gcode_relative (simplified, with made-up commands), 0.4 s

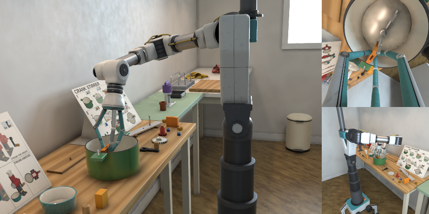R 455 58 105, 4 35 -93, -100 2 -3, 9, tips 0 -18 199, 6 4 198, -6 4 198. Base. Camera -14 1135 542, 24 -94 -24, -97 -23 -4

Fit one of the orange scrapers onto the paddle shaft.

G91 G1 X0.1 Y0.0 Z-10.2 A0.0 B0.0 C0.0 S7.0
